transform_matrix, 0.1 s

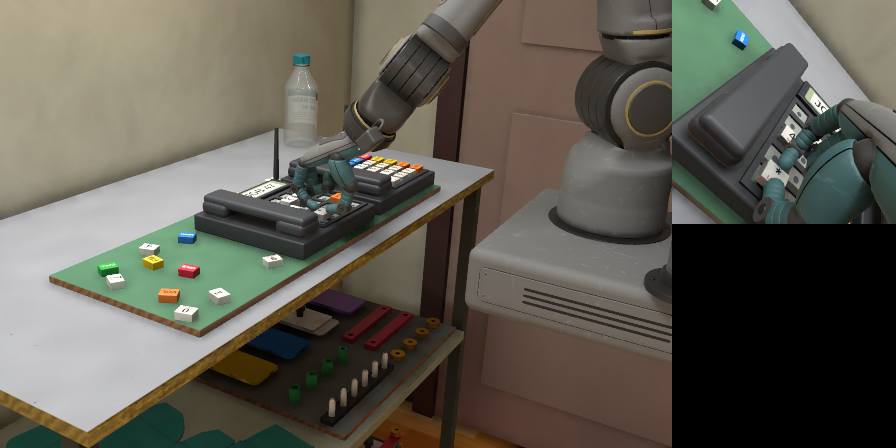R 361 208 754, 0 0 -100, 100 0 0, 5, tips 15 26 91, 15 50 92, 6 38 53. Base. Camera -121 993 1094, 47 -80 -36, -85 -52 4
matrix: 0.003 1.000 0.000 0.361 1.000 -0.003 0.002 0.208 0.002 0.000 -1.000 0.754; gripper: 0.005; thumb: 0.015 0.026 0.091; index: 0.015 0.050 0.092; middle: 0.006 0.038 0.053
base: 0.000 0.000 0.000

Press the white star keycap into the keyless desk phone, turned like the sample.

matrix: 0.002 1.000 0.000 0.362 1.000 -0.002 0.001 0.209 0.001 0.000 -1.000 0.753; gripper: 0.000; thumb: 0.016 0.036 0.086; index: 0.017 0.041 0.087
